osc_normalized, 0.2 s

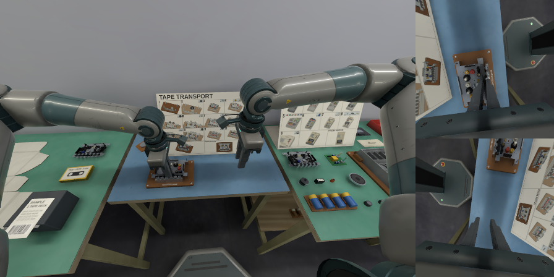R 440 -149 135, 0 0 -100, 100 -1 0, 31. L 455 132 60, 0 0 -100, -100 1 0, 10. Base. Camera 137 -6 558, 71 -5 -70, -7 -100 0

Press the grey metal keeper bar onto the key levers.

[0.000, 0.000, 0.000, 0.000, 0.000, 0.000, 0.52, 0.000, 0.000, 0.000, 0.000, 0.000, 0.000, 0.69, 0.000, 0.000, 0.000]
